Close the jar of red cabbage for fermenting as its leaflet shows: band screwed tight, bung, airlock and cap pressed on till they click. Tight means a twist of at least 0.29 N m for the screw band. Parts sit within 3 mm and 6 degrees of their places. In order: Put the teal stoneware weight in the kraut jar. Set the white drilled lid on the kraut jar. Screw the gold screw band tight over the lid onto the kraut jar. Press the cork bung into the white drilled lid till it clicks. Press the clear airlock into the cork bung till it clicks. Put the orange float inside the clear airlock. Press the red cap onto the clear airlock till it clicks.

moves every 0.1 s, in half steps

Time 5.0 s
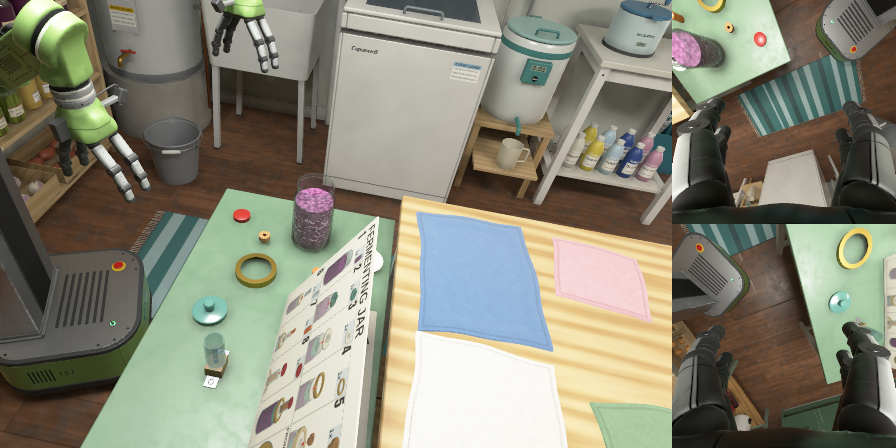C541 R414632422507600502589494455126t518426647i518574647m482574647r482426647e352601461 L460613521502600491417506555126t518574647i518426647m482426647r482574647e388570547

R501502504 L503502504t500499500i500501500m500501500r500499500
R505504503498494498500t500506500i500494500m500494500r500506500 L496506513499498496500t500494500i500506500m500506500r500494500
R508508501493482495500t500512500i500489500m500489500r500511500 L489510530498496490500t500488500i500512500m500512500r500488500
R512514500488466490500t500511500i500489500m500489500r500511500 L487514559499490484500t500489500i500511500m500511500r500489500
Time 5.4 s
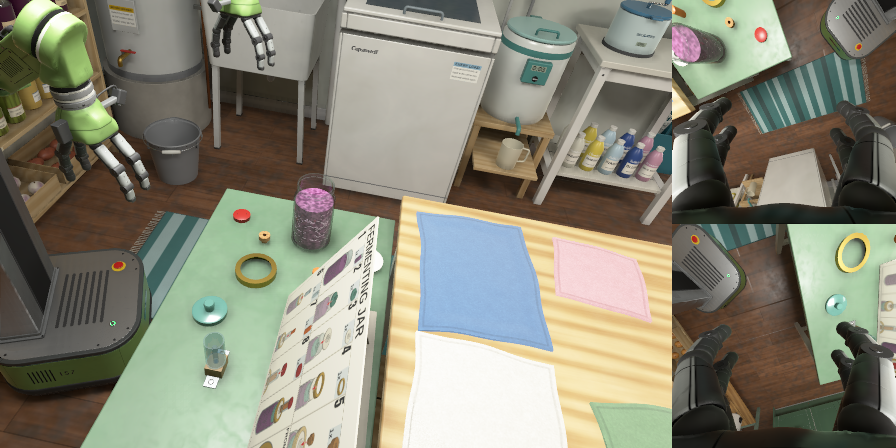C541 R415633421510600500593491464113t518435647i518565647m482565647r482435647e351602461 L459614525508599491416511553113t518564647i518436647m482436647r482564647e385574548

R516518499482454487500t500509499i500490499m500490499r500510499e487528504 L494514588501484480500t500491500i500511500m500511500r500489500
R522522498477444485500t500506500i500489500m500489500r500511500 L501514605501482482500t500494500i500511500m500511500r500489500
R526524496473438486500t500505500i500489500m500489500r500511500 L510512612501480484500t500495500i500511500m500511500r500489500
R529526493472434488500t500505500i500488500m500488500r500512500 L516508613502478486500t500495500i500511500m500511500r500489500
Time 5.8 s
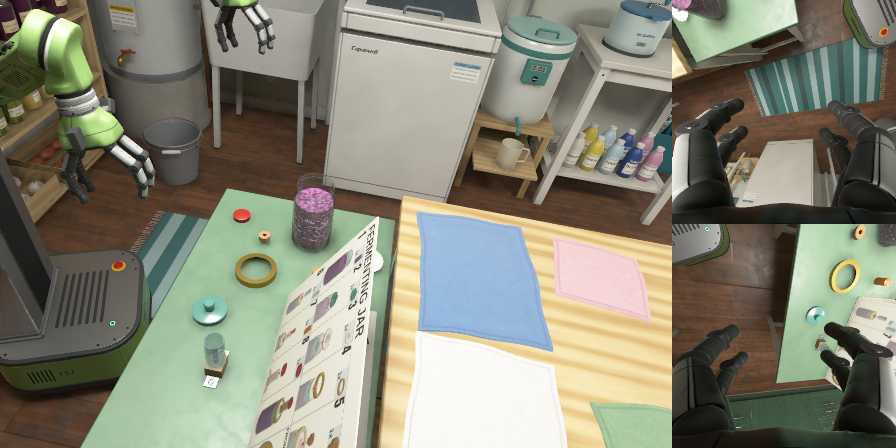C541 R419637419522597490597479507091t518444647i518552647m482552647r482448647e348609463 L459616547523597494412523541091t518556647i518449647m482449647r482551647e377585557

R529528493470432491500t500507500i500489500m500489500r500511500e494516501 L518508611502478486500t500493500i500511500m500511500r500489500e476518526
R502502502500500500500t500508500i500489500m500489500r500511500e501502496 L504504501500500500500t500492500i500511500m500511500r500489500e494500487
Rt500508500i500488500m500488500r500512500e509496492 Lt500492500i500504500m500504500r500496500
Rt500509500i500488500m500488500r500512500 Lt500491500i500505500m500505500r500495500
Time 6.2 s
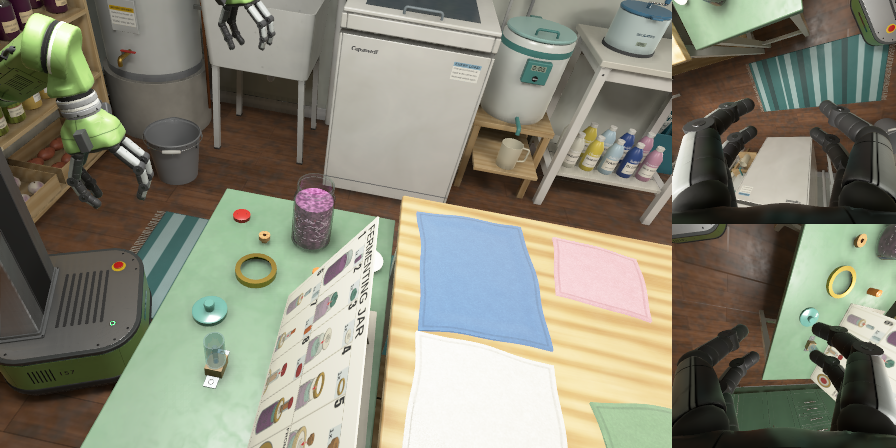C541 R420638419524597489596478515067t518454647i518537647m482537647r482463647e347611464 L460616550524597494411525539071t518546647i518459647m482459647r482541647e376587560

Rt500509500i500495500m500495500r500505500 Lt500491500
Rt500509500i500495500m500495500r500505500 Lt500501499i500505499m500505499r500495499
Rt500511500i500496500m500496500r500504500 Lt500499499i500508499m500508499r500492499
Rt500504499i500491498m500491498r500509498 Lt500492499i500514498m500514498r500486498
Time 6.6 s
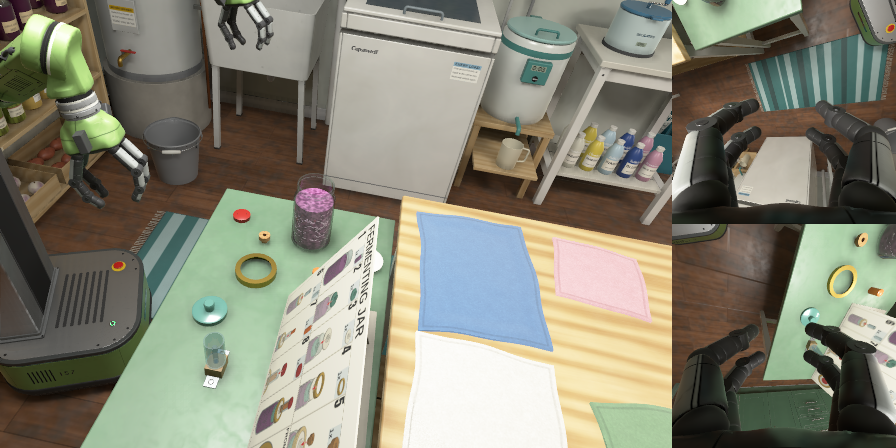C541 R420638419524597489596478514048t518466647i518531647m482531647r482469647e347611464 L459616550524597494411525539060t518542646i518466646m482466646r482534646e376587560

Rt500514496i500476493m500476493r500524493 Lt500498500i500498500m500498500r500502500
Rt500503500i500501500m500501500r500499500 Lt500499501
hold
hold
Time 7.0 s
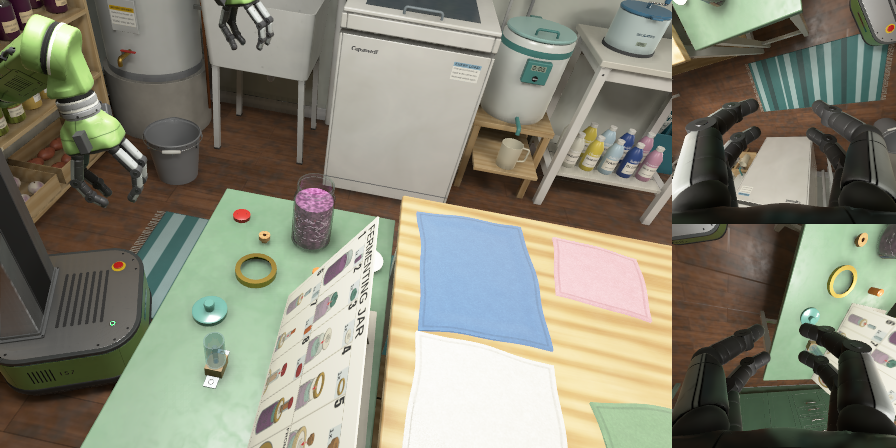C541 R420638419524597490596478514040t518471646i518527646m482527646r482473646e347611464 L460616550524597494411524539059t518538647i518463646m482463646r482537646e376587560

hold
hold
R503502506
hold
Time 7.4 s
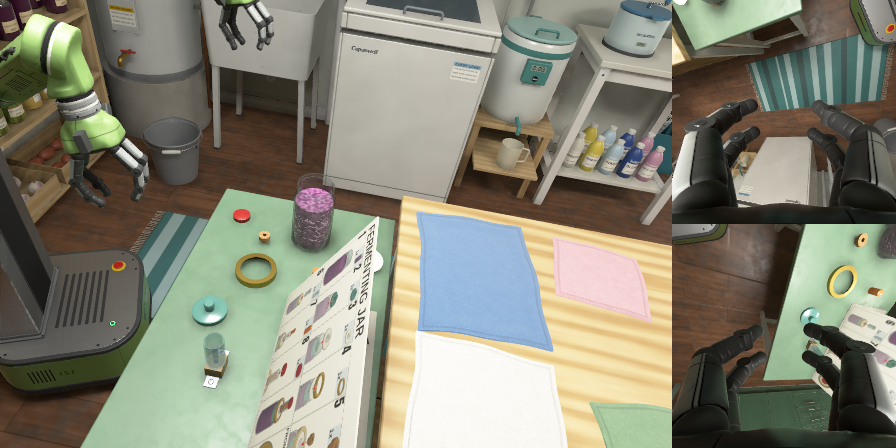C541 R420638419524597489596478514044t518470646i518530646m482530646r482470646e347611464 L459616550524597494411524539060t518538647i518463646m482463646r482537646e376587560

hold
hold
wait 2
R503504504498496500500
R505506503496490503500
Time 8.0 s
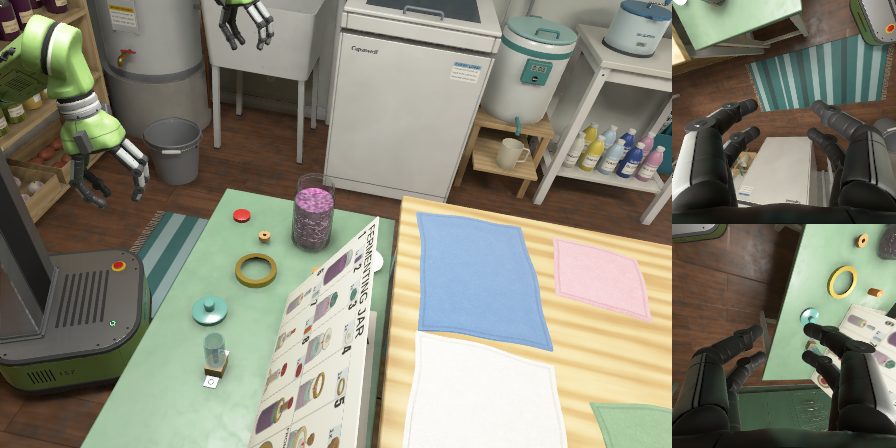C541 R420638419524597489596478515044t518470646i518530646m482530646r482470646e347611464 L460616550524597494411524539060t518538647i518463646m482463646r482537646e376587560

R506508501494482503500
R508510499492474503500e505506493
R510512498488466504500e507512493 Le493498485
R512514498487460504500
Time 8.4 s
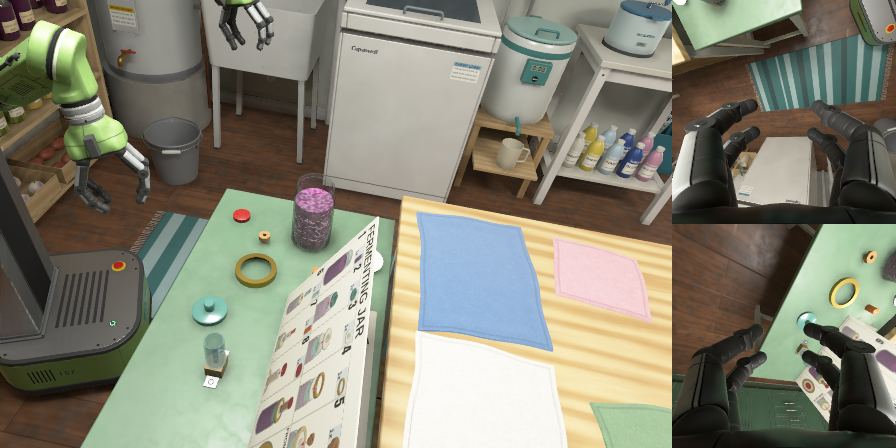C541 R422640418524596488591482537044t518470646i518530646m482530646r482470646e348612463 L460616550524597494411525539060t518538647i518463646m482463646r482537646e376587560

R514514498485452507500
R513516496483446509500
R515518495481438509500
R519520495479434509500
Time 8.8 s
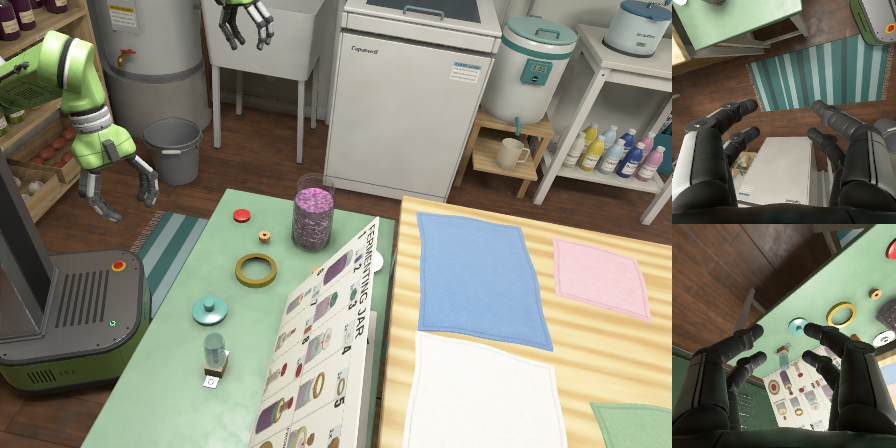C541 R424643416523596486568494573044t518470646i518530646m482530646r482470646e349612463 L460616550524597494411525539060t518538647i518463646m482463646r482537646e376587560

R521522494477428510500
R521522492476424512500
R521520492474420512500
R523520492472416513500
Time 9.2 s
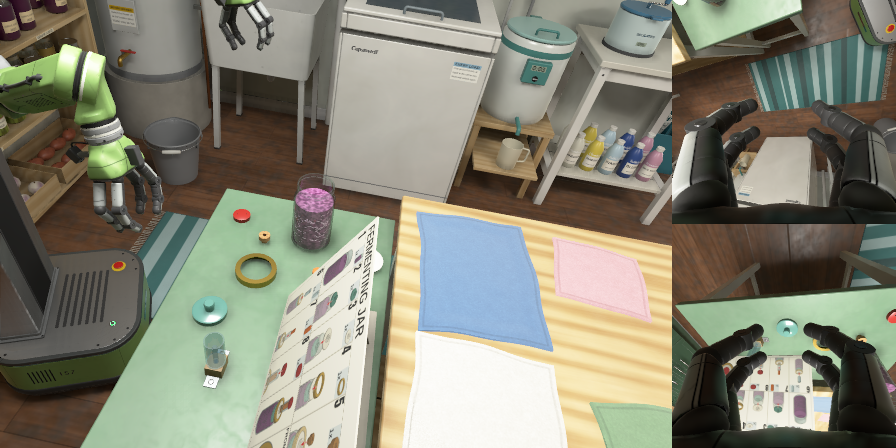C541 R429647414524595482517514597044t518470646i518530646m482530646r482470646e350612462 L460616550524597494411524539060t518538647i518463646m482463646r482537646e376587560

R525522492472414515500
R527522494470414517500
R527518494470412517500
R527518494471412519500
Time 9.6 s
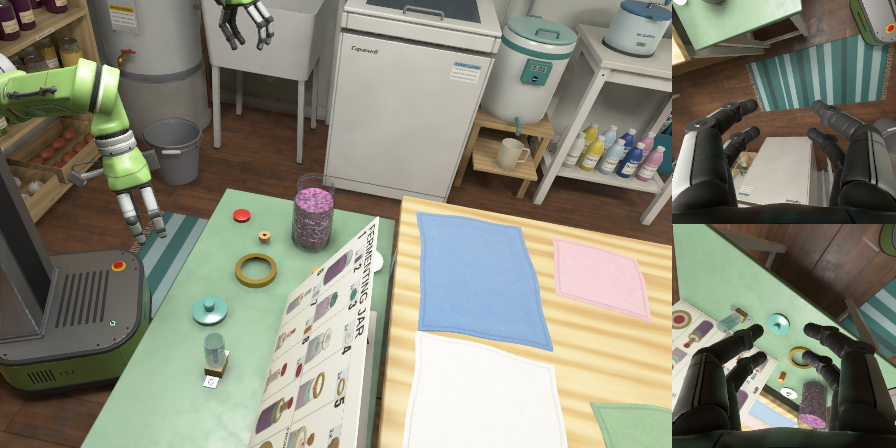C541 R434651411526594478454532583044t518470646i518530646m482530646r482470646e352612461 L460616550524597494411524539060t518538647i518463646m482463646r482537646e376587560

R527518492471412519500
R529516493469414519500
R527514494471416519500
R528512495471418519500
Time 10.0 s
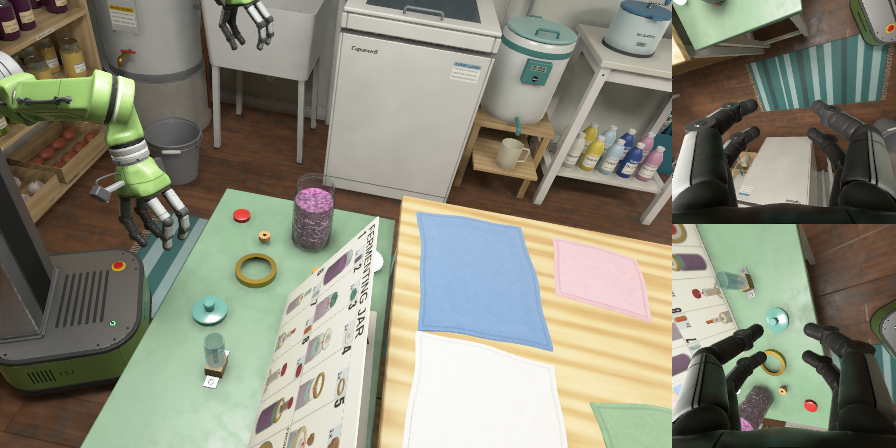C541 R440654409527593474411534531044t518470646i518530646m482530646r482470646e356611460 L460616550524597494411524539060t518538647i518463646m482463646r482537646e376587560

R526512496473422519500
R526512496473428519500
R526510496474432516500
R522508498476436516500
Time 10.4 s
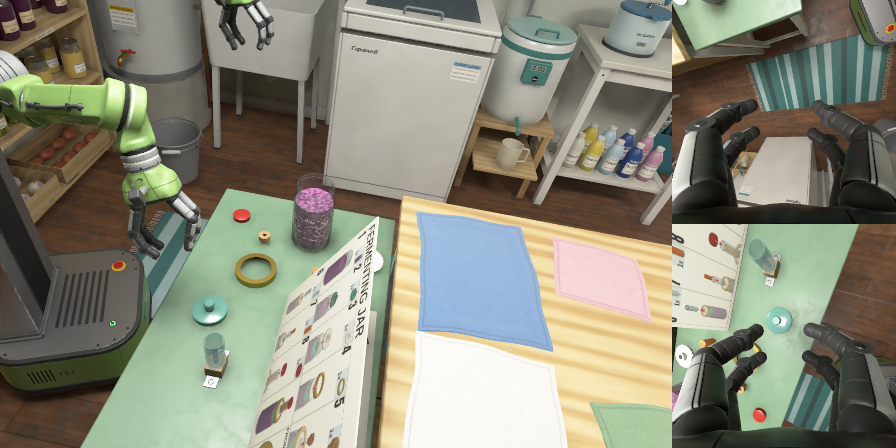C541 R445656407529591472406522476044t518470646i518530646m482530646r482470646e358611459 L460616550524597494411524539060t518538647i518463646m482463646r482537646e376587560

R520506499478442516500
R520506499480450513500
R518506501482456513500
R514506502486462510500
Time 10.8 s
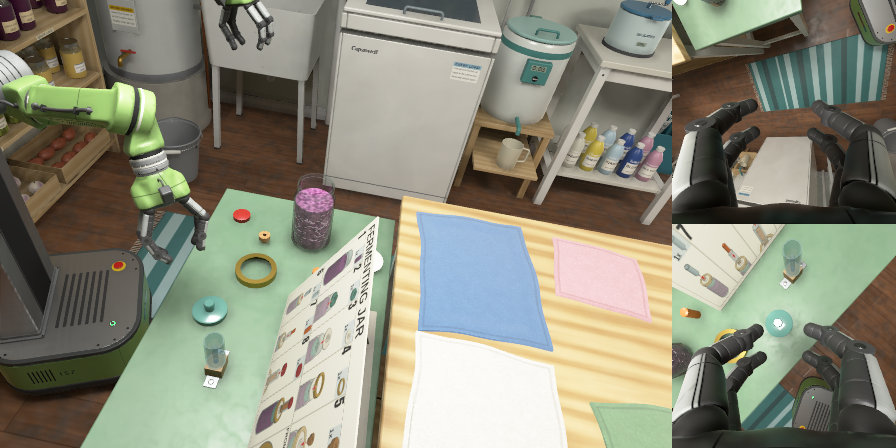C541 R449657407530590469419507441044t518470646i518530646m482530646r482470646e360610459 L460616550524597494411524539060t518538647i518463646m482463646r482537646e376587560

R512504500487470508500
R508504501491478506500
R507502503495486505500
R505502503496492503500
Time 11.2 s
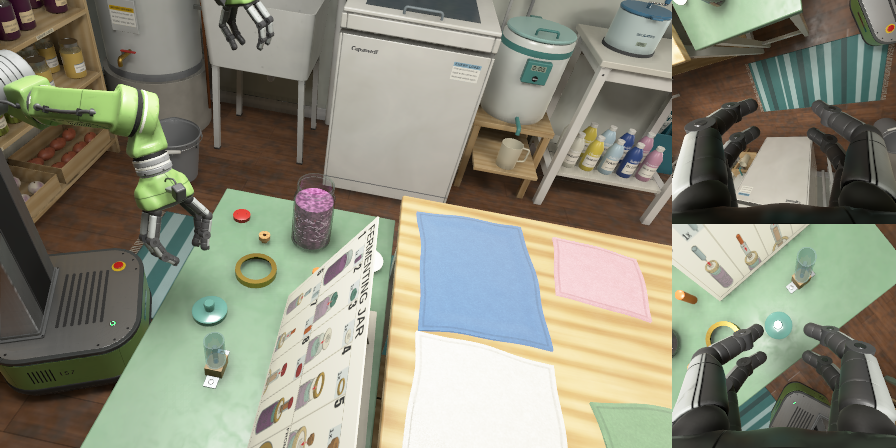C541 R450657406531590469429501430044t518470646i518530646m482530646r482470646e361610459 L460616550524597494411524539060t518538647i518463646m482463646r482537646e376587560

hold
hold
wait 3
R503504506
hold
